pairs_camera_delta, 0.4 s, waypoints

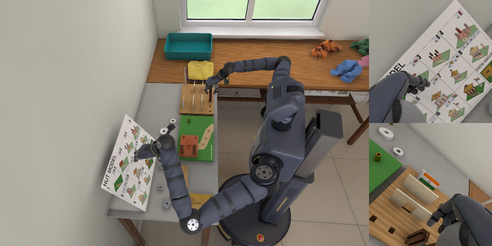R 178 -205 1576, 4 64 77, -100 -3 8, 18, tips 15 24 124, 16 70 126, 6 44 74, -10 41 66, -21 39 59. L -159 168 1096, 4 64 77, 94 23 -24, 96, tips 15 12 123, 21 -106 124, 4 -106 125, -13 -107 122, -28 -104 102. Base. Camera 1187, -4 -64 -77

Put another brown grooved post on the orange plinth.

R: position x=+0 y=+13 z=+15 grip=+1 thumb thumb_x=+0 thumb_y=+0 thumb_z=+0 index index_x=+0 index_y=+0 index_z=+0 middle middle_x=+0 middle_y=+0 middle_z=+0 ring ring_x=+0 ring_y=+0 ring_z=+0 little little_x=+1 little_y=-1 little_z=-1 | L: position x=+0 y=+0 z=+0 | base forward=+0 left=+0 turn_left=+0.0
